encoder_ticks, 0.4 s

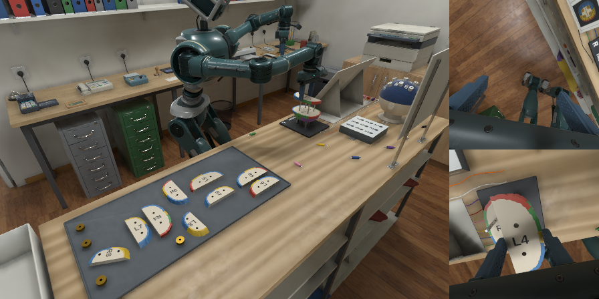R joints 91 10 -84 67 -92 96 91, 538 -22 173, 0 0 -100, -55 -83 0, 57. L joints 123 72 -99 114 -71 106 -125, 368 331 284, 0 0 -100, 19 -98 0, 110. Torso joints 368. Base. Camera 531 -1229 642, -26 79 -56, 95 31 -2
3079,2157,1098,2807,1001,3145,3078,57,3442,2865,926,3347,1236,3254,627,110,368,0,0,2048

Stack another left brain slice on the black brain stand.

3070,2159,1093,2810,995,3136,3079,47,3442,2865,926,3347,1236,3254,627,110,368,0,0,2048
